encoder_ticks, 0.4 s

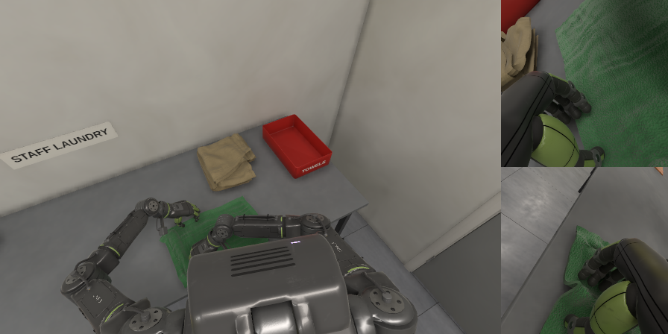R joints 58 -3 -90 76 81 -53 -39, 319 198 17, -1 1 -100, -36 93 1, 44, tips 15 17 124, 21 76 125, 4 76 125, -13 76 122, -28 79 109. L joints 47 53 -63 76 101 -52 -60, 506 280 17, 2 -1 -100, -42 91 -2, 44, tips 15 -17 124, 21 -76 125, 4 -77 125, -13 -76 122, -27 -78 109. Torso joints 463. Base. Camera -14 16 973, 64 -2 -77, -8 -100 -4
2706,2010,1021,2910,2970,1448,1607,44,15,17,124,21,76,125,4,76,125,-13,76,122,-28,79,109,2588,2650,1332,2917,3198,1460,1362,44,15,-17,124,21,-76,125,4,-77,125,-13,-76,122,-27,-78,109,463,0,0,2048

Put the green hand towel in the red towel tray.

2702,2007,1021,2902,2971,1449,1601,34,15,23,124,21,71,125,4,71,125,-13,70,122,-28,73,109,2585,2645,1333,2908,3200,1460,1355,35,15,-22,124,21,-71,125,4,-71,125,-13,-71,122,-27,-73,109,463,0,0,2048
